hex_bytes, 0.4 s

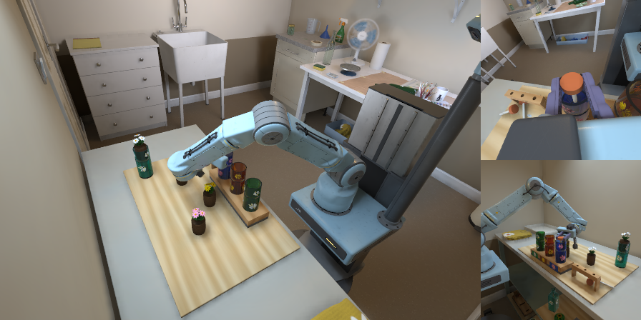R -35 588 799, 62 17 77, 78 0 -63, 31. Base. Camera 762, 4 62 78, 100 -6 0

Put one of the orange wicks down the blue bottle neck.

7F88028008008008007E1800800800
